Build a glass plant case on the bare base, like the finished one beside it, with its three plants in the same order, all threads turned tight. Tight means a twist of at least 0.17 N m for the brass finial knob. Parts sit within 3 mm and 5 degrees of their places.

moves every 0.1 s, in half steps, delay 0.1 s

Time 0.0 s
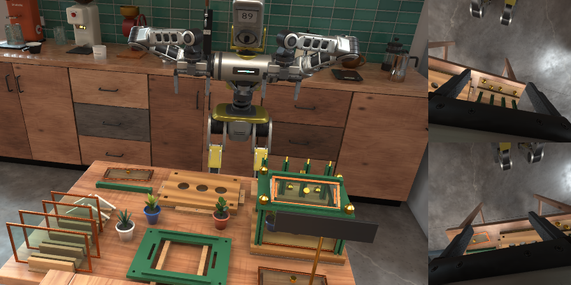C527 R487617586500600500600500494110e430574628 L570612570500600500600500494110e636569598

hold
R500496500 L500496500
R500486500e500486500 L500486500e500486500
R500472500e500470500 L500472500e500470500
R500458500e500460500 L500460500e500460500
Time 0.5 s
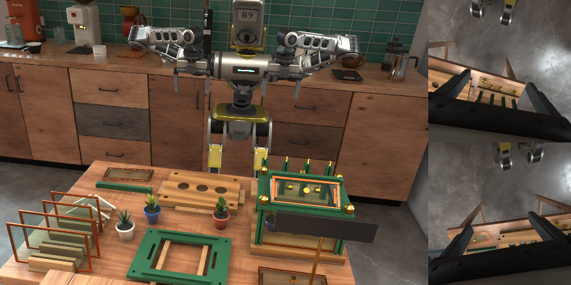C527 R487614586500600500600500494110e430571628 L570609569500600500600500494110e636566598

R500450500e502456499 L500450500e498456501
R500450500e502456499 L500450500e498456501
R500456500e500458500 L500456500e500458500
R500458500e500458500 L500458500e500458500
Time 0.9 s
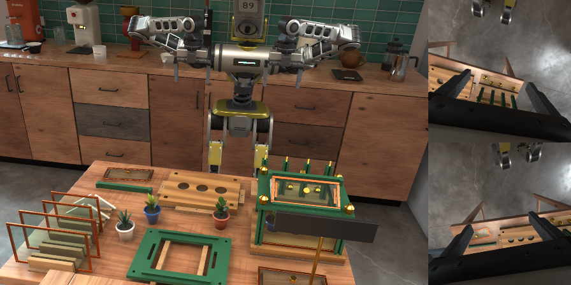C527 R487603586500600500600500494110e430562628 L570599570500600500600500494110e635557598

R500460500e500458500 L500458500e500458500
R500460500e500458500 L500460500e500458500
R500458500e500458500 L500458500e500458500
R500458500e500458500 L500458500e500458500
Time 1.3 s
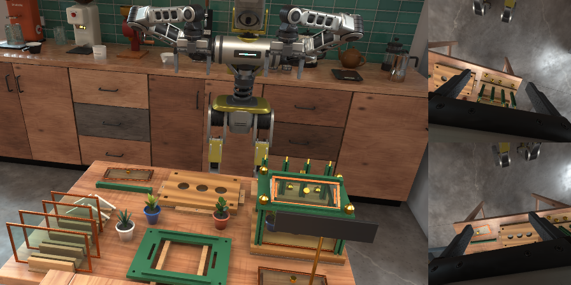C527 R487594586500600500600500494110e430553628 L570589570500600500600500494110e635547598

R500460500e500458500 L500458500e500458500
R500460500e500460500 L500460500e500458500
R500464500e500462500 L500464500e500462500
R500474500e498466501 L500474500e501466497
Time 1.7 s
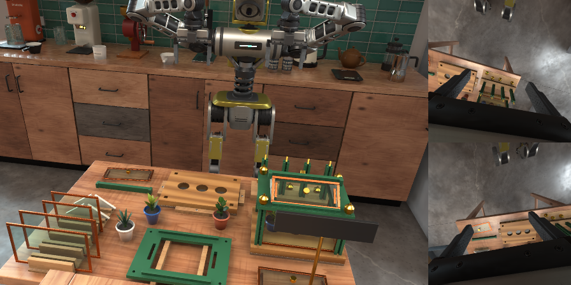C527 R487585586500600500600500494110e430544628 L570580570500600500600500494110e635539598

R500488500e498480501 L500488500e501480497
hold
hold
hold
